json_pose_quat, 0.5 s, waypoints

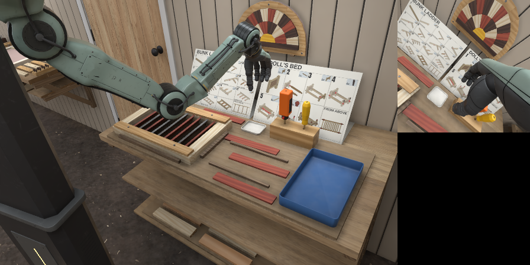R 688 -348 1098, 0 1 -100, 100 -10 0, 66, tips 20 13 149, 27 98 150, 5 98 150, -16 98 145. Camera -413 -659 1642, 73 40 -56, 41 -91 -12
{"arm": {"position": [0.688, -0.348, 1.098], "rotation": [0.002, -0.741, -0.671, -0.001], "gripper": 0.066, "thumb": [0.020, 0.013, 0.149], "index": [0.027, 0.098, 0.150], "middle": [0.005, 0.098, 0.150], "ring": [-0.016, 0.098, 0.145]}}

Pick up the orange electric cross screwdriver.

{"arm": {"position": [0.698, -0.419, 1.099], "rotation": [0.001, -0.767, -0.642, 0.002], "gripper": 0.059, "thumb": [0.020, 0.015, 0.148], "index": [0.027, 0.097, 0.150], "middle": [0.005, 0.097, 0.149], "ring": [-0.016, 0.097, 0.145]}}
